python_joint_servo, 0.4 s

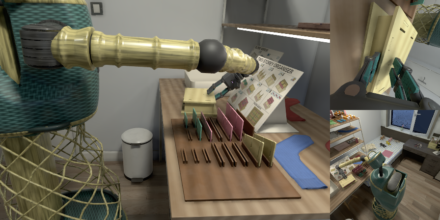R joints 87 9 77 57 137 99 -26, 767 108 80, -71 21 -67, -64 20 74, 37. Torso joints 605. Base. Camera 299 -1028 460, 17 91 -37, 98 -18 1
arm.servo_j([1.520, 0.153, 1.347, 0.993, 2.399, 1.731, -0.460])
arm.gripper.move(0.037)
torso.move(0.605)
base.move(0.000, 0.000, 0.000)

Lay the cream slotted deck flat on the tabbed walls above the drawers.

arm.servo_j([1.525, 0.139, 1.350, 0.948, 2.402, 1.760, -0.477])
